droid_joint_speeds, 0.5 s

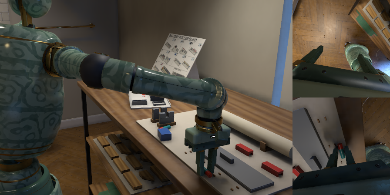R joints 93 121 -96 67 -105 93 38, 113 -773 21, 0 0 -100, -85 52 0, 23. L joints 112 90 -81 132 147 -128 89, 361 381 128, 0 0 -100, 0 -100 0, 110. Torso joints 205. Base. Camera -546 -1059 442, 77 56 -30, 59 -81 -1

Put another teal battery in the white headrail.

[0.00, 0.00, 0.00, 0.00, 0.00, 0.00, 0.00, 1.00, 0.00, 0.00, 0.00, 0.00, 0.00, 0.00, 0.00, 0.00, 0.000, 0.000, 0.000, 0.000]
